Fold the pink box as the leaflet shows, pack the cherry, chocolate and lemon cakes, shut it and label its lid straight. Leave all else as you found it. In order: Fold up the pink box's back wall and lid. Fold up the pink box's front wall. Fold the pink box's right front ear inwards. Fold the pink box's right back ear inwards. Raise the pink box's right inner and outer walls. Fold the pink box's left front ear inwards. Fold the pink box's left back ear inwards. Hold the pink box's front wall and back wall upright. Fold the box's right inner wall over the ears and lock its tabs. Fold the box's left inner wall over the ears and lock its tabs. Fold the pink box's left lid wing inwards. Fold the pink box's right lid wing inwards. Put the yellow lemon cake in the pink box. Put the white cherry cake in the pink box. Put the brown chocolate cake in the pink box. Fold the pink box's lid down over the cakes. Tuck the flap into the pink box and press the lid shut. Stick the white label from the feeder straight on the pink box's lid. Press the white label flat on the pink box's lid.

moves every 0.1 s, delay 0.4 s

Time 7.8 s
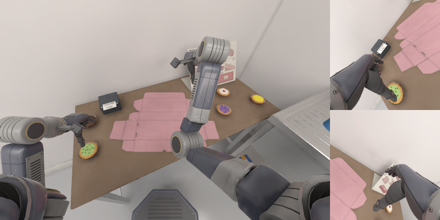C551 R529583380511594531476472593096t515488623i521606624m504606625r487607622l472604602e522606300 L418621320500600500501500400072t515512623i515395624m506457574r490460567l479461560e406625242 E500550

R468498497509482489500e529505506
R467506495507482489500e530504505
R467515492504481489500e530503503
R468523488502481490500e530503502
R470531485500482490500e530503500
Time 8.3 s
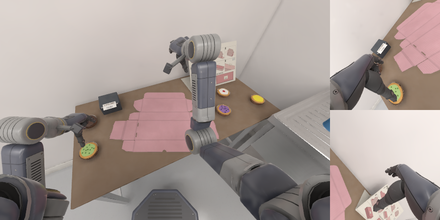C551 R515573384516581556444460573096t515488623i521606624m504606625r487607622l472604602e536608304 L417621320500600500500500400072t515512623i515395624m506457574r490460567l479461560e406625242 E500550

R473538483497482491500e529502499
R477543481495482492500e528502498
R481547478494484492500e527502497
R485549475492485493500e525501496
R490549474490486495500e524501495
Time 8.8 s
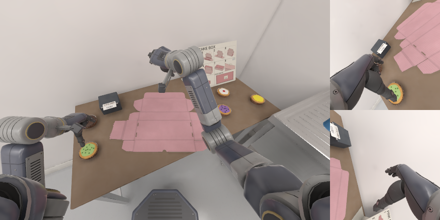C551 R496583380511574566415472545096t515488623i521606624m504606625r487607622l472604602e552610306 L418621320500600500500500400072t515512623i515395624m506457574r490460567l479461560e406625242 E500550

R494549473490488495500e522501494
R497547472490490496500e520500494
R500543472489491497500e518500494
R502539473489492497500e516500495
R503534475490494498500e514500495
